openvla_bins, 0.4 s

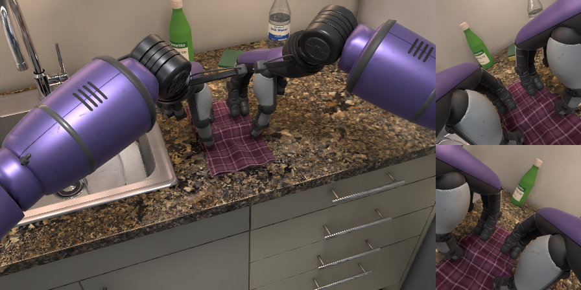R 74 -66 1077, -16 76 63, -39 -63 67, 57, tips 26 41 217, 41 123 219, 11 125 218, -17 71 114, -37 69 103. L -30 -43 1058, 23 67 70, 16 68 -71, 56, tips 27 -42 217, 41 -121 219, 11 -127 219, -17 -71 111, -37 -69 100. Camera 713, -4 -74 -67

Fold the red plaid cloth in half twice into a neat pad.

128 129 127 128 128 128 75 128 131 128 128 125 128 128 123 129 128 128 128 128 127 128 129 129 127 128 128 128 74 128 126 128 128 133 128 128 133 128 128 128 130 128 128 130
